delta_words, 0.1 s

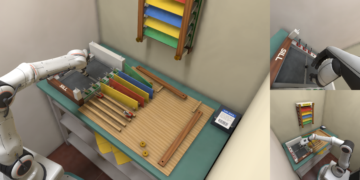R -297 900 1032, 21 93 29, -48 -16 86, 27, tips 21 43 176, 33 90 178, 9 91 177, -14 57 94, -30 56 84. Base. Camera 1034, 1 72 70, 100 -2 0

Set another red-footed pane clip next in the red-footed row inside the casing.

R right 30 down 1 near 44 tipnear 1 cw 1 close 1t500501500m500500500l500500500 B500500500
